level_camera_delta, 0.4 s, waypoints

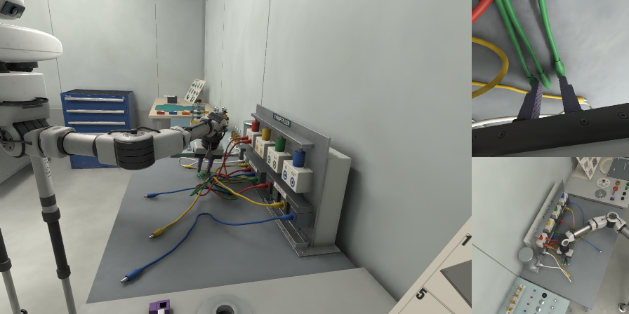R -111 409 1042, -21 93 29, -94 -11 -31, 29. Base. Camera 1240, 2 32 95, 100 -5 0

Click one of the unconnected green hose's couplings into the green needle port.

R502512498504497489472
